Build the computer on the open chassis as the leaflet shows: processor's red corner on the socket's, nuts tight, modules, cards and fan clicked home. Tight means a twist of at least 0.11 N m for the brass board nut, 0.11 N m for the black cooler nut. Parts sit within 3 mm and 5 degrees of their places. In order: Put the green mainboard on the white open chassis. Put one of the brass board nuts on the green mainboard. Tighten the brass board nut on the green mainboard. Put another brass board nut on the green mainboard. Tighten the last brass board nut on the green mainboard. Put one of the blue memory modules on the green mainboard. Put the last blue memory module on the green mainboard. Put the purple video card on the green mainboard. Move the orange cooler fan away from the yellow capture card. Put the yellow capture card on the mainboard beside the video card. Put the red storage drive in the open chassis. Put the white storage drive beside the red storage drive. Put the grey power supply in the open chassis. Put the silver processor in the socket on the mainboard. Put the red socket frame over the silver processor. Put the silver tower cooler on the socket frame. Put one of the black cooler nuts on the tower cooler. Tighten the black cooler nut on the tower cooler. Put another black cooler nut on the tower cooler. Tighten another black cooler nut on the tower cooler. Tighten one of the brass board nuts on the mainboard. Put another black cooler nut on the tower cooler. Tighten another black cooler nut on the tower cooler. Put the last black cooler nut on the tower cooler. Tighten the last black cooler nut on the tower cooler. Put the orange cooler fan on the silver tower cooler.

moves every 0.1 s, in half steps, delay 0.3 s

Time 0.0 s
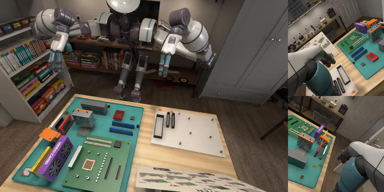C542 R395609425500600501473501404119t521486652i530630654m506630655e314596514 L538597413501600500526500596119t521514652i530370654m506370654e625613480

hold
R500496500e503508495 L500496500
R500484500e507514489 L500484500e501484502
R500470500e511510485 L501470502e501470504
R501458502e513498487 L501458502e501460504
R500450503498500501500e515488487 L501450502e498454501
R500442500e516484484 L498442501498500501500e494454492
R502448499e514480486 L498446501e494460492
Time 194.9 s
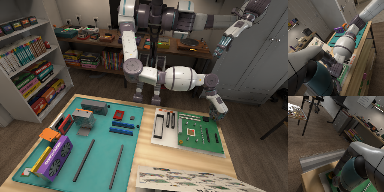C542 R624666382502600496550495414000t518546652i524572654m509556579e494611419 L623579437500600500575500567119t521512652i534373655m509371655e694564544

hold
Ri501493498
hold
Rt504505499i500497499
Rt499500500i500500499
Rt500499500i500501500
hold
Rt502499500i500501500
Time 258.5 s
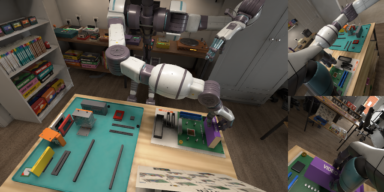C542 R606646354500600501598501483024t522536653i534580654m509581653e476584399 L608579426500600500575500567119t521512652i534373655m509371655e679564533

Rt502522493i498489497
R502500499500500500500
hold
hold
R500500500 L500500500
hold
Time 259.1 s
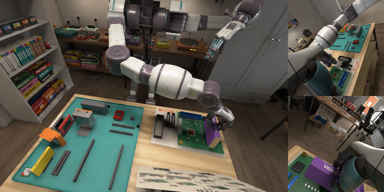C542 R606646353500600501598501482024t522536653i534581654m509581654e477585399 L608579426500600500575500567119t521512652i534373655m509371655e679564533

hold
R500498500
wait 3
R500500500t502520494i499490497m499492497
R500502500t501509498i499495499m500496499
R500504500t500499500i500501500m501500500
Rm500501500
Ri500501500
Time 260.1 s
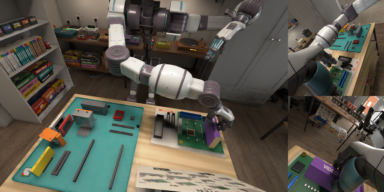C542 R606646353500600501598500482025t522535653i534581655m509581654e476585399 L608579425500600500575500567119t521512652i534373655m509371655e679564533

Rt500499500i500501500m500501500
Rt500499500i500502500m500502500
Rt500494500i500506500m500506500
Rt500491500i500508500m500508500
Rt500493500i500506500m500506500
Rt500497500
hold
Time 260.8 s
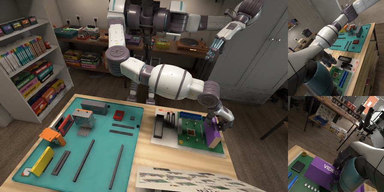C542 R606647354500600501598500482032t522532653i534584655m510584654e476585399 L608579425500600500575500567119t521512652i534373655m509371655e679564533

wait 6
R500502500
hold
R500500500
R500486500
R500470500
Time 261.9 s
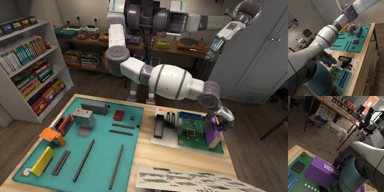C542 R606647353500600501598500482044t521526653i534590655m510590654e476585399 L608579425500600500575500567119t521512652i534373655m509371655e679564533

R500464500
R498470501
R500480500
R500492500
hold
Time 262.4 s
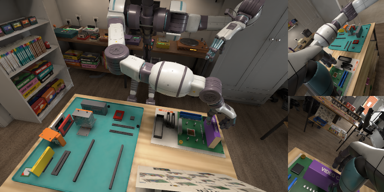C542 R606641354500600501598500482044t521526653i534590655m510590654e476583399 L608579425500600500575500567119t521512652i534373655m509371655e679564533

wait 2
Rt500498501i499503501m499498500
Rt500488502i497515502m498484490
Rt500475502i495524502m498468468
Rt501471500i491532498m499467454
Rt500472497i492525497m501483456
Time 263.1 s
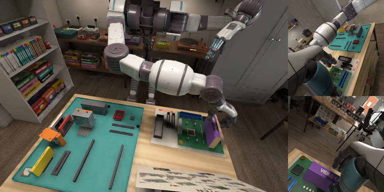C542 R606640354500600501598500482045t521525654i533592655m509589654e476582398 L608579425500600500575500567119t521512652i534373655m509371655e679564533

Rt500483496i493515496m501497473
Rm501498488
Rm500499492
hold
hold
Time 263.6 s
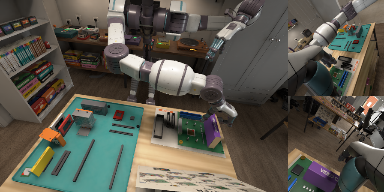C542 R606640354500600501598500482083t521489652i523627654m508556599e476582398 L608579425500600500575500567119t521512652i534373655m509371655e679564533

hold
R492486496
R479472494500504500500
R453468490498510501500e450472490
R428474485498516501500e426470489
